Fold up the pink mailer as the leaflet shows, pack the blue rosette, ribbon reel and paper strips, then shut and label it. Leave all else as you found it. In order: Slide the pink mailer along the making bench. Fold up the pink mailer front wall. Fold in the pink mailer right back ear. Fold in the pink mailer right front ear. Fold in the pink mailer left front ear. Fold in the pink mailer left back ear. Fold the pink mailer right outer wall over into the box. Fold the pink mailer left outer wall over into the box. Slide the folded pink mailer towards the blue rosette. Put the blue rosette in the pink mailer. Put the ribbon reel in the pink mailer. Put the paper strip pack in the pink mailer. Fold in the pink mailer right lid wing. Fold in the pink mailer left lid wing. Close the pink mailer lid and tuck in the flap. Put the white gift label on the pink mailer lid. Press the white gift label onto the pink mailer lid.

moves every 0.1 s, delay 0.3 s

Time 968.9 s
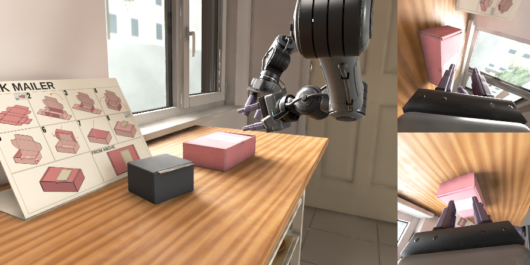C512 R548543519457588480566516427040e634460584 L534538471435530570474405516040e549486365

hold
hold
hold
hold
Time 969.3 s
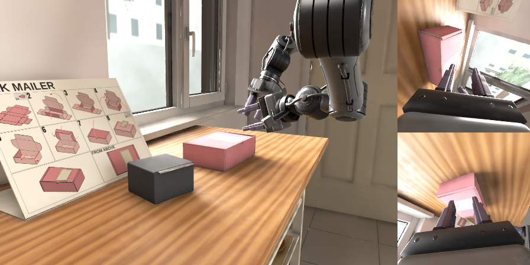C512 R548543520457588480566516427040e634460584 L535538472435530570474405516040e549486365

hold
hold
hold
hold
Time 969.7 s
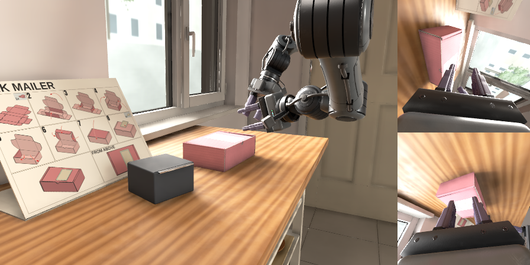C512 R548543520457588480566516427040e634460584 L535538472435530570474405516040e549486365

hold
hold
hold
hold
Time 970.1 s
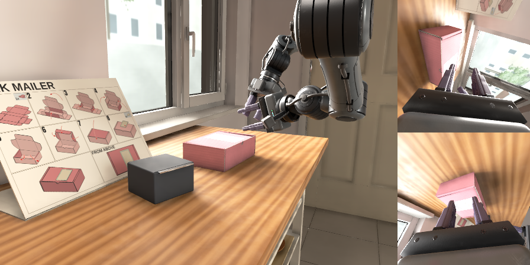C512 R548543520457588480566516427040e634460584 L535538472435530570474405516040e549486365

done
